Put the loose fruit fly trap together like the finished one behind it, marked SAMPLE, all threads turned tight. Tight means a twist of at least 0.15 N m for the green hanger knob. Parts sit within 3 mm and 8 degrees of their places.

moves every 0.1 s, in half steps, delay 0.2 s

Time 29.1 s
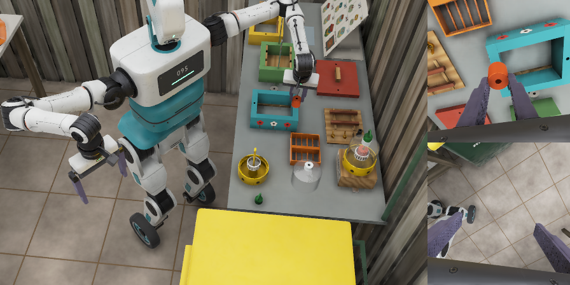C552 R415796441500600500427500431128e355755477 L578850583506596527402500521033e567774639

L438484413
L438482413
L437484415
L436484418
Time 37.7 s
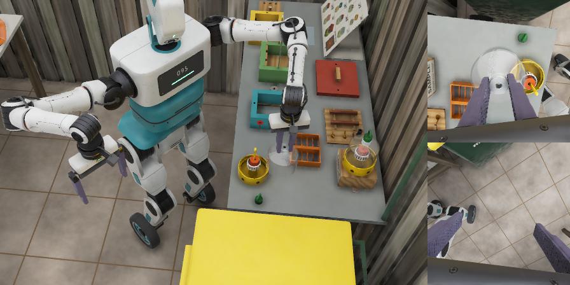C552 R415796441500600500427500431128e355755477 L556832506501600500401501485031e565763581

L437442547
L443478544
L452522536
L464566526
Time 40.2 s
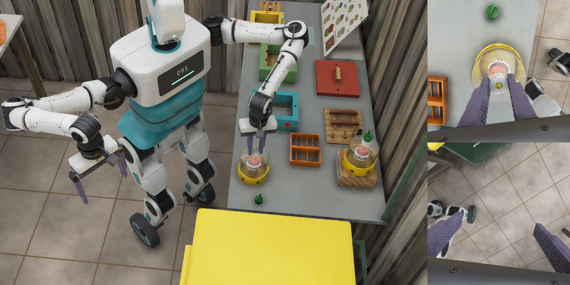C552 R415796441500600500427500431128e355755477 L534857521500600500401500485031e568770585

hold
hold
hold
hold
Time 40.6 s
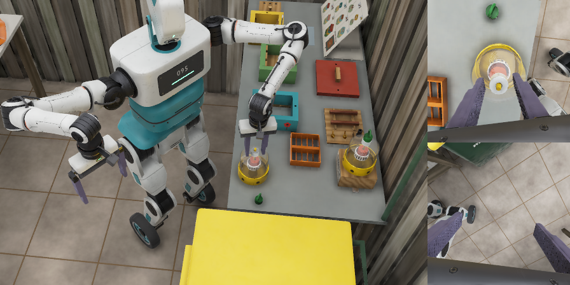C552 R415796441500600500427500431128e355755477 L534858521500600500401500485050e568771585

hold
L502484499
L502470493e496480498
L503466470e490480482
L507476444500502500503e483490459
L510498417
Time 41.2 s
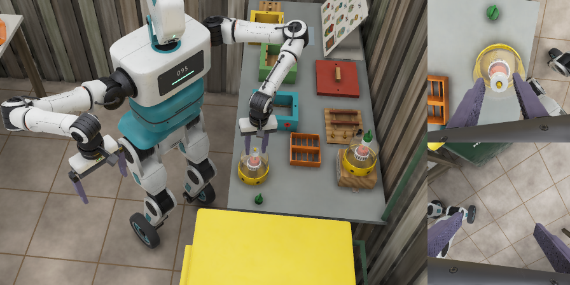C552 R415796441500600500427500431128e355755477 L534854520500600500401500485050e568769585

L512524404500500500500
L512546404
L510560411
L509574428
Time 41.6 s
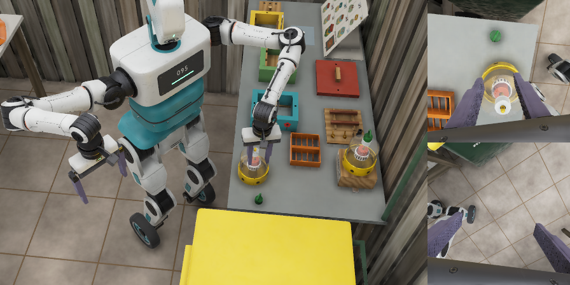C552 R415796441500600500427500431128e355755476 L536854504500600501401500486053e563770572

L506580449e468546454
L503566473
L502544490
L502524499
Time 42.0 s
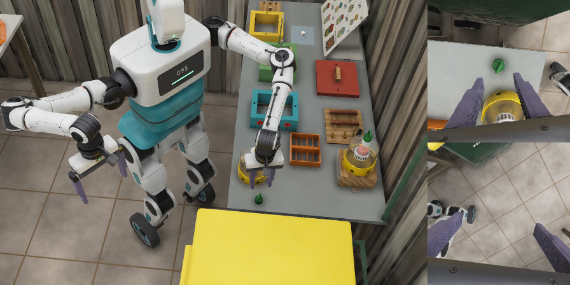C552 R415796441500600500427500431128e355755477 L538868489499600501401500486053e555781559

hold
hold
hold
L498522501
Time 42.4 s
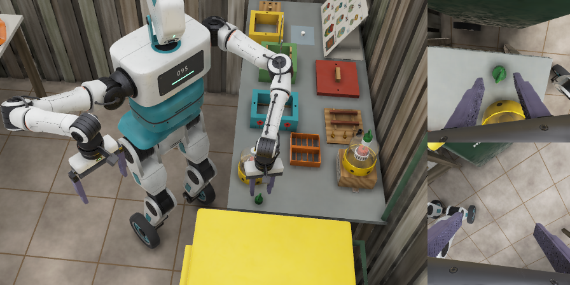C552 R415796441500600500427500431128e355755477 L538874487500600500401500486053e554784557

L497546503
L497562503
L499562498500500500469
L500544500
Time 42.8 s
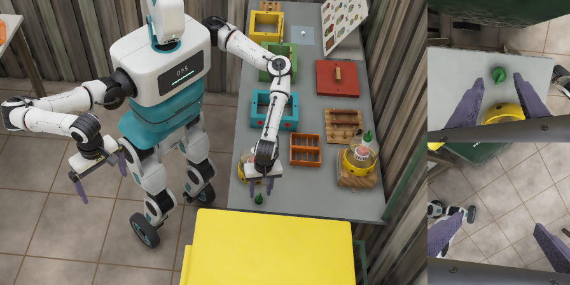C552 R415796441500600500427500431128e355755477 L538879488500600500401500486053e553787557

L500522500
L502508499
hold
L500502500
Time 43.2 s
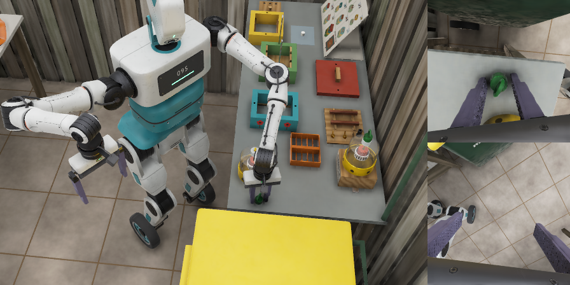C552 R415796441500600500427500431128e355755477 L538889488500600500401500486032e552793556

hold
hold
L500502500500500500490
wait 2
L500492500500494500500
L500478500500488500500e504480502
L501452502500478500500e508462503
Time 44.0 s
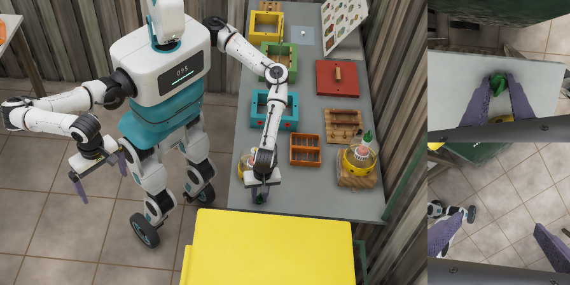C552 R415796441500600500427500431128e355755477 L538889488500600500401500486029e551793556

L500432506500470500500
L498424507500466500500
L499426511500464500500
L496430517501462502500
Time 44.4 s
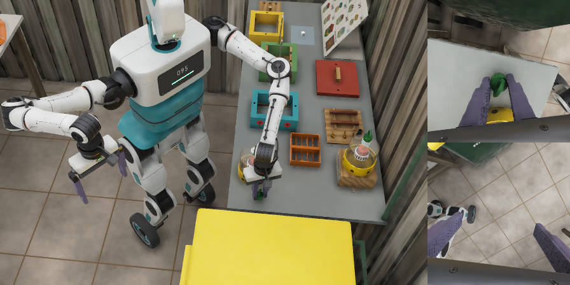C552 R415796441500600500427500431128e355755476 L538880488500600500404500471029e553786557

L497436524501462502500
L497442527503464500500e513456524
L497446530501464502500
L497452537500462500500
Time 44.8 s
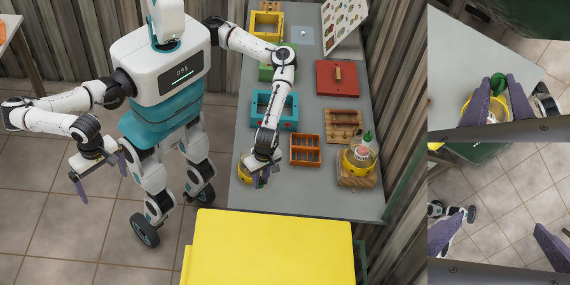C552 R415796441500600500427500431128e355755476 L538864492500600500416500445029e557777562

L496458541500464500500
L496464541503468500500
L494470542501470502500
L493470553500470500500
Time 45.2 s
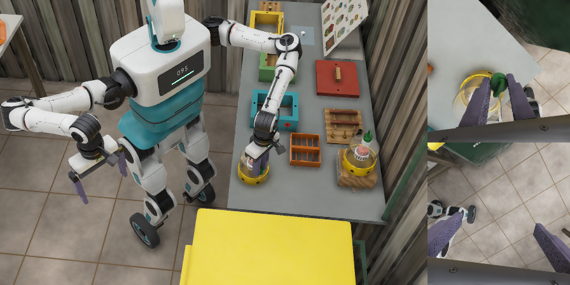C552 R415796441500600500427500431128e355755476 L537854499500600499434500425029e561769569

L494470566500470500500
L494474566501466502500e514474549
L493482556503464500500e510478542
L496496541503466500500e506486529
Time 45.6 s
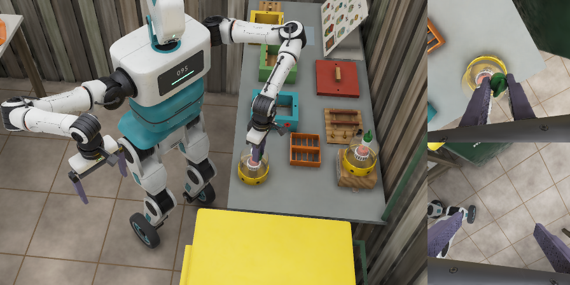C552 R415796441500600500427500431128e355755476 L536847511501600499453499412029e565764579

L498506525501468502500
L498512513501476502500
L498512504500486500500
L500508500500494500500
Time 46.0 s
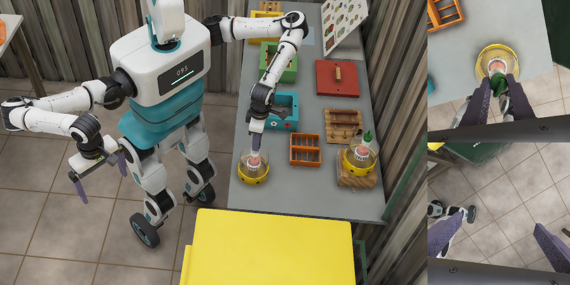C552 R415796441500600500427500431128e355755476 L535845520500600500478500403029e566761586

hold
hold
hold
L500502500
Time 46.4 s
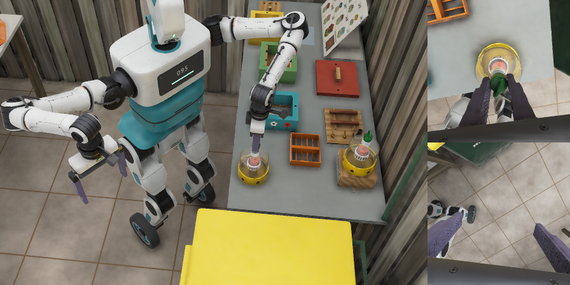C552 R415796441500600500427500431128e355755476 L534847521500600500484500401029e567761586

L500506500
L500512500
L500516500
L500518500
L500516500500506500500
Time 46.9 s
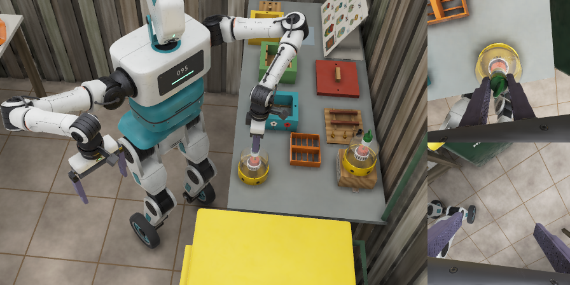C552 R415796441500600500427500431128e355755476 L534848521500600500484500401029e567762586

L501518502500544500500
L500512500500586500500e503510500
L500506500500604500500e503506503
L500506500500608500500
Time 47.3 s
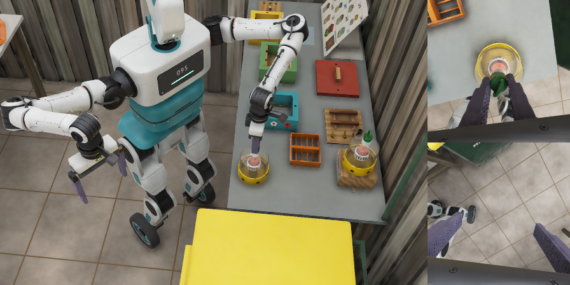C552 R415796441500600500427500431128e355755476 L534851521500600500471500404029e567764586

L500506500500610500500
L501506502500610500500e503512500
L501506502500608500500
L501506502500608500500
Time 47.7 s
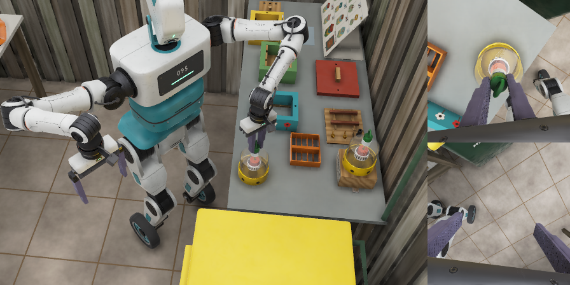C552 R415796441500600500427500431128e355755477 L534851521500600500412500453029e568766586

L501506502500610500500e504510505
L501506502500610500500
L501506502500608500500e503508503
L501506502501608502500
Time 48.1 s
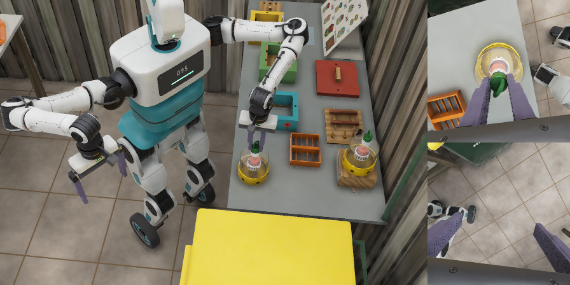C552 R415796441500600500427500431128e355755477 L534851521500600500405500532029e568768586

L503506500501610502500
L501506502500610500500e503508503
L500506500500608500500
L502506499501608502500
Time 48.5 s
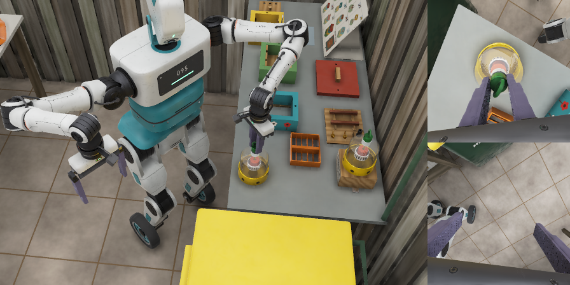C552 R415796441500600500427500431128e355755477 L534851521500600500457500590029e569770586

L502506499501610502500e503506503
L500506500500610500500
L500506500500608500500
L500506500501608502500e500508497
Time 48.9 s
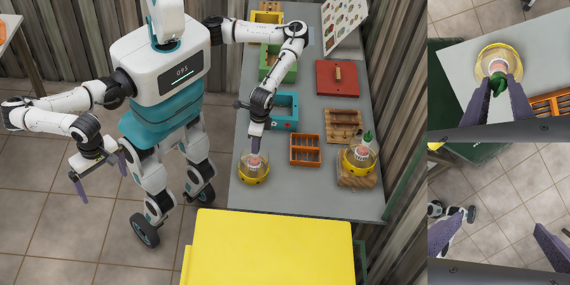C552 R415796441500600500427500431128e355755477 L534851521500600500536500593029e569771587

L501506502501610502500
L501504502500610500500
L501504502500608500500e500502500
L500502500501602502512
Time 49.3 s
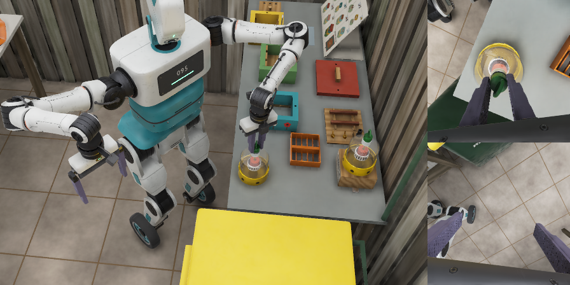C552 R415796441500600500427500431128e355755477 L534851521500600500592500539029e569772587

L500502500500564500500
L500502500500524500500
hold
L500500500500494500500
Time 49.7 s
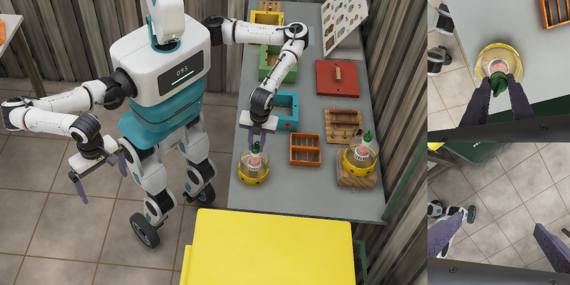C552 R415796441500600500427500431128e355755477 L534851521500600500596500473029e569773587

L500500500500456500500
L500500500500418500500
L500500500500400500500e497490497
L500498500500398500500
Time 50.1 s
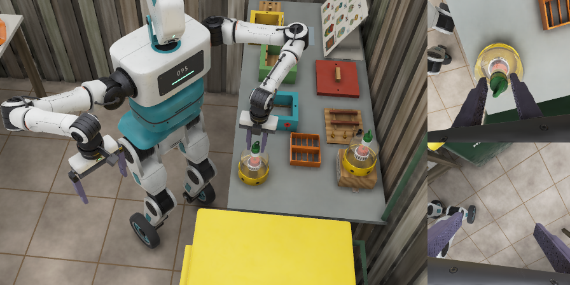C552 R415796441500600500427500431128e355755477 L534851521500600500599500484041e569773587

L500498500500396500500
L501500502500396500500
L500500500500398500500e497492497
L500500500502398499500
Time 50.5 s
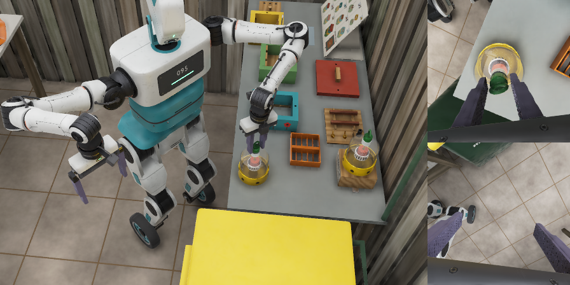C552 R415796441500600500427500431128e355755477 L534851521500600500582500557041e569772587

L500500500502396499500
L500500500500396500500e498488501
L500500500500396500500
L500498500500398500500
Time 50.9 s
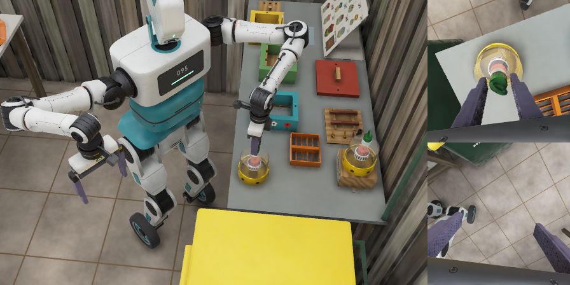C552 R415796441500600500427500431128e355755477 L535851521500600500519500598041e569771586

L500500500500398500500
L500500500500396500500e497492497
L500500500500396500500
L500500500500396500500e496490495
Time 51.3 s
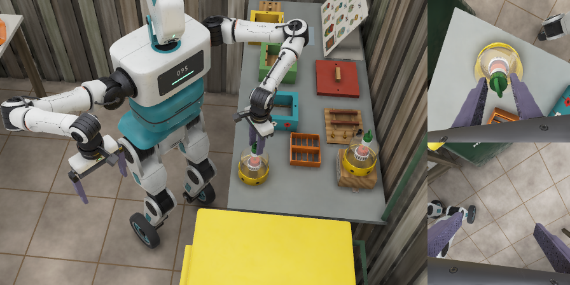C552 R415796441500600500427500431128e355755477 L535851521500600500446500584041e569770587

L500500500500398500500
L500498500500398500500e497488500
L498500501500396500500
L498500501500396500500
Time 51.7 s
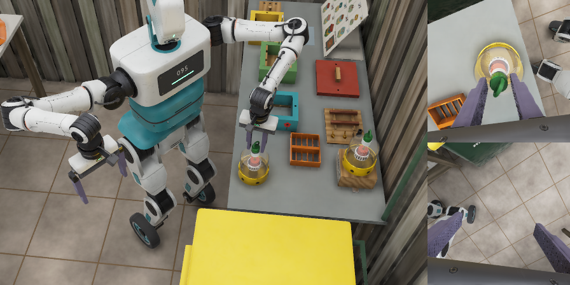C552 R415796441500600500427500431128e355755476 L535851521500600500402500522041e568767586

L500500500501398502500e496490495
L500500500501398502500
L500500500500396500500
L500500500500396500500e496488498
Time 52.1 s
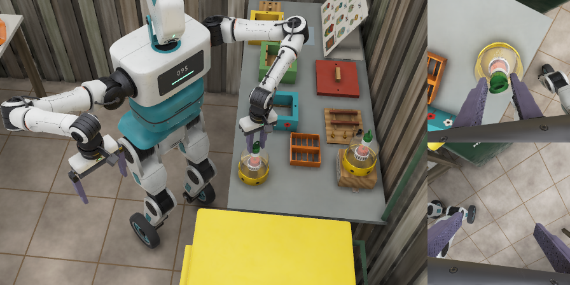C552 R415796441500600500427500431128e355755477 L534851521500600500415500447041e568765586

L502498499500396500500
L500498500500404500500
L500500500500440500500
hold
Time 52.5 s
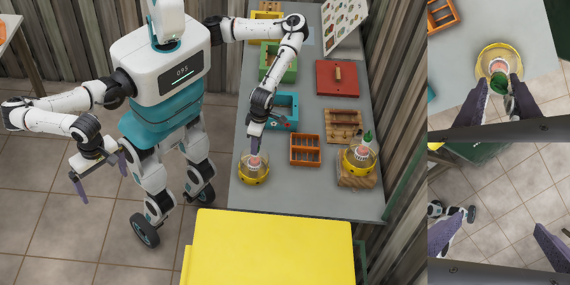C552 R415796441500600500427500431128e355755477 L535851521500600500477500403041e567763586

hold
L500500500500500500481
hold
hold
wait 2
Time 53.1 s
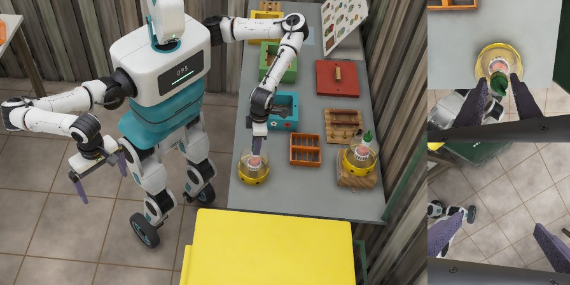C552 R415796441500600500427500431128e355755477 L535851521500600500503500400041e567763586

hold
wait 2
L500504500500500500490
L500508500500508500500
L500508500500544500500e499502496
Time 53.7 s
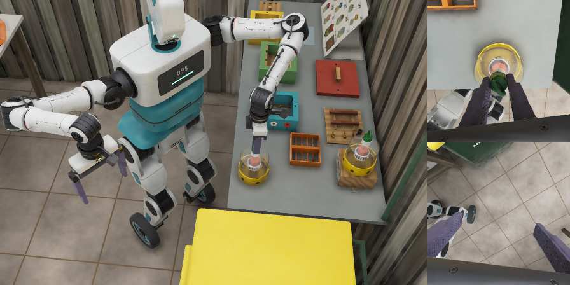C552 R415796441500600500427500431128e355755477 L535851521500600500503500400029e567763586

L500508500500582500500e502506499
L500508500500600500500e504512502
L500508500500604500500e504514502
L500508500500604500500e504514502
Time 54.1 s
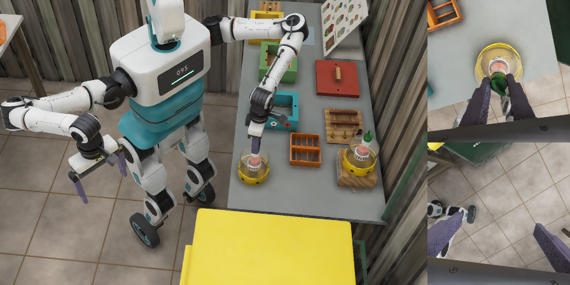C552 R415796441500600500427500431128e355755476 L535851521500600500463500407029e567763585

L500508500500604500500e504514502
L500508500500606500500e504512502
L500508500500606500500e503512500
L501508502498604501500e503512503
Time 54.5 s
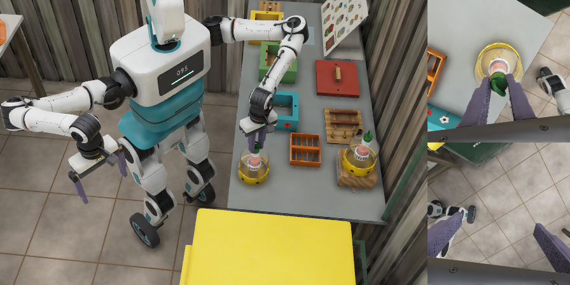C552 R415796441500600500427500431128e355755477 L535851521500600500409500459029e567765586

L501508502498604501500e503512503
L501508502500606500500e503512500
L501508502501606502500e503512500
L501508502501604502500e503514500
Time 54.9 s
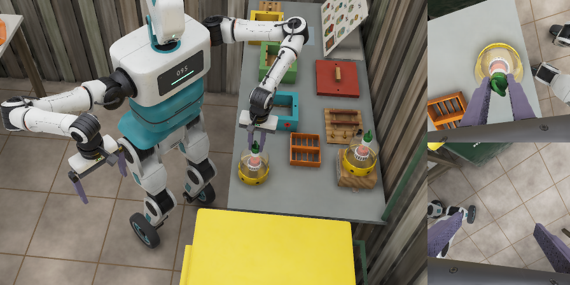C552 R415796441500600500427500431128e355755477 L534851521500600500406500534029e568767586

L501508502500604500500e502514499
L500508500500606500500e502510499
L500508500500606500500e502510499
L500508500500604500500e502512499
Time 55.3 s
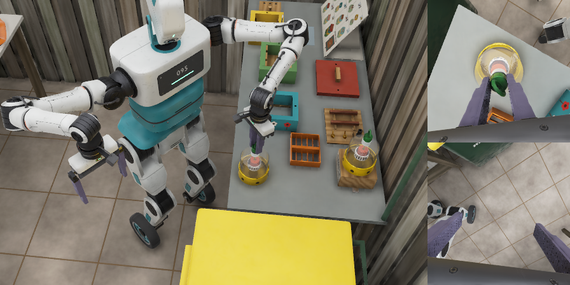C552 R415796441500600500427500431128e355755477 L534851521500600500457500590029e568769586

L500508500500604500500e500510497
L500508500500606500500e501506502
L500508500500606500500e500510497
L500508500500604500500e500510497
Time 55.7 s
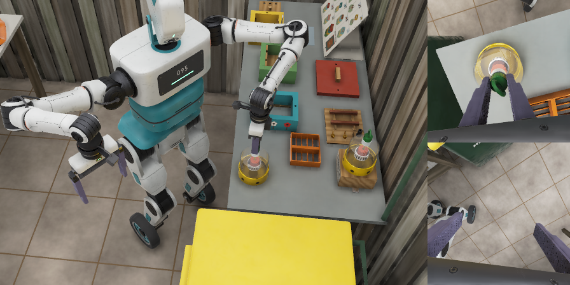C552 R415796441500600500427500431128e355755476 L534851521500600500533500594029e569770586

L500508500500604500500e500510497
L500508500500606500500e500510497
L500506500500606500500e500508497
L501506502500604500500
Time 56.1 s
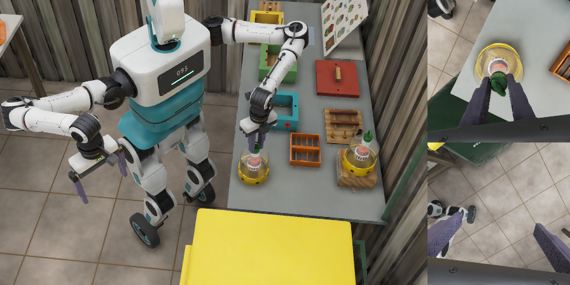C552 R415796441500600500427500431128e355755477 L534851521500600500590500545029e569772587

L500504500500598500512
L500504500500562500500
hold
L500502500500504500500
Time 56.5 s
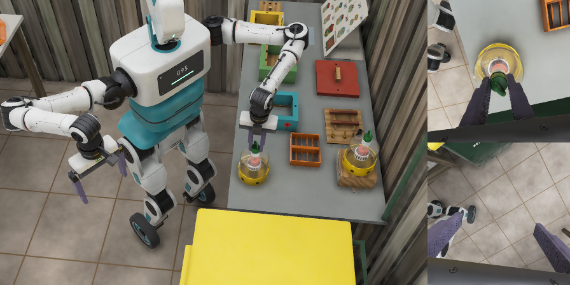C552 R415796441500600500427500431128e355755476 L534851521500600500597500475032e569773587

L500500500500494500500
L500500500500458500500e497492497
L500500500500418500500
L500498500500400500500
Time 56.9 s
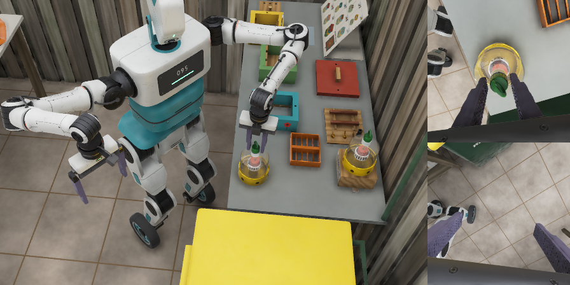C552 R415796441500600500427500431128e355755476 L534852521500600500597500476041e569774587

L500500500500398500500e499494498
L500500500500396500500
L500500500500396500500e497492497
L500500500500396500500
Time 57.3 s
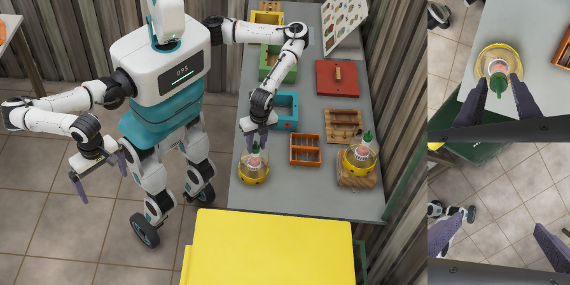C552 R415796441500600500427500431128e355755477 L535852521500600500588500547041e569772587

L500500500500398500500
L500500500500398500500e497492497
L500500500500396500500
L500498500500396500500
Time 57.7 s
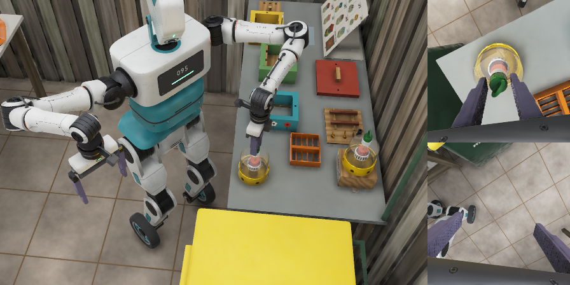C552 R415796441500600500427500431128e355755477 L534852521500600500530500595041e569772587

L501500502502398499500e497490497
L500500500502398499500
L499500498500396500500
L498500501500396500500e498490501
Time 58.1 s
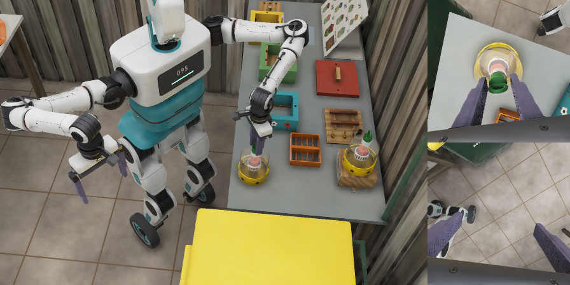C552 R415796441500600500427500431128e355755476 L535852521500600500455500589041e569770586

L501500502500396500500
L500500500500398500500e497488500
L500500500500398500500
L500500500500396500500
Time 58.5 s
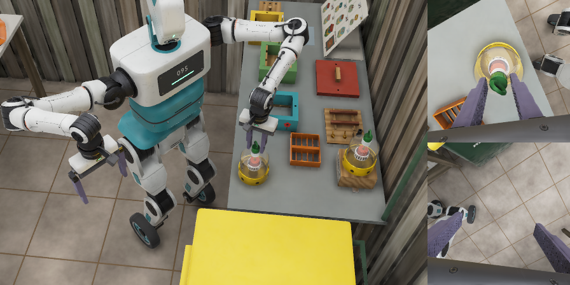C552 R415796441500600500427500431128e355755477 L535852521500600500405500532041e568768586

L499498498500396500500e497490497
L500498500500396500500
L500500500500398500500e497488500
L500502500500398500500
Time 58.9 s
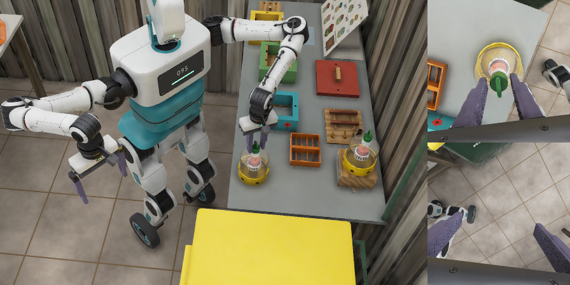C552 R415796441500600500427500431128e355755477 L534851521500600500410500456041e568766586

L500500500500396500500e496488498
L500498500500396500500
L500498500500404500500
L500500500500440500500
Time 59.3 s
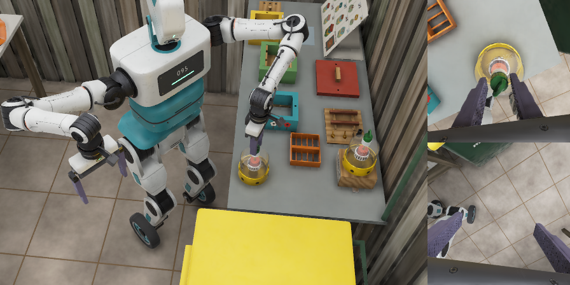C552 R415796441500600500427500431128e355755477 L535851521500600500466500406041e567763585

hold
hold
L500500500500500500481
hold
